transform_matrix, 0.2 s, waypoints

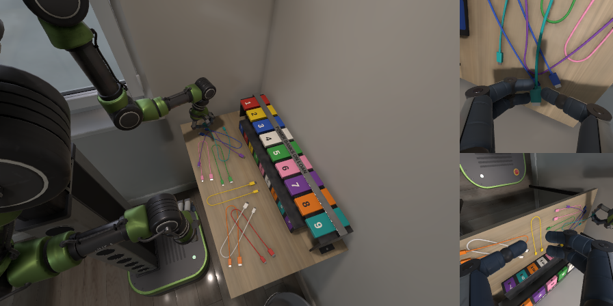R 231 -155 176, 24 53 -81, 0 84 54, 25, tips 0 -22 130, 12 21 130, -12 21 130. L 401 332 57, 23 7 -97, -95 -21 -23, 10, tips 0 15 129, 12 -11 130, -12 -14 131. Base. Camera 260 -436 910, 20 54 -82, 95 -33 1
right matrix: -0.970 -0.001 0.243 0.231 0.132 0.840 0.527 -0.155 -0.205 0.543 -0.814 0.176; gripper: 0.025; thumb: 0.000 -0.022 0.130; index: 0.012 0.021 0.130; middle: -0.012 0.021 0.130
left matrix: 0.223 -0.948 0.225 0.401 -0.975 -0.213 0.068 0.332 -0.017 -0.235 -0.972 0.057; gripper: 0.010; thumb: 0.000 0.015 0.129; index: 0.012 -0.011 0.130; middle: -0.012 -0.014 0.131
base: 0.000 0.000 0.000

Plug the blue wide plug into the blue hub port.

right matrix: -0.969 0.003 0.247 0.231 0.137 0.839 0.526 -0.155 -0.205 0.544 -0.814 0.176; index: 0.012 0.020 0.131; middle: -0.012 0.020 0.131
left matrix: 0.763 -0.625 0.167 0.311 -0.638 -0.769 0.040 0.225 0.103 -0.137 -0.985 0.097; gripper: 0.000; thumb: 0.000 0.010 0.127; index: 0.012 -0.010 0.129; middle: -0.012 -0.011 0.129
